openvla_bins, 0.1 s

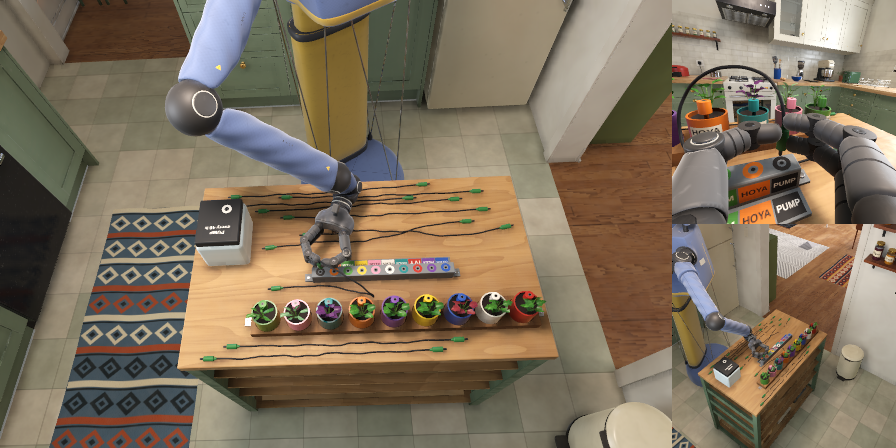R -47 110 1206, -32 84 -43, -95 -26 20, 2, tips 0 -14 158, 15 8 160, -15 13 161. Base. Camera 2071, -4 -50 -87

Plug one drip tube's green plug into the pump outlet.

128 129 128 128 128 128 0 128 128 128 128 128 128 128 128 128 128 128 128
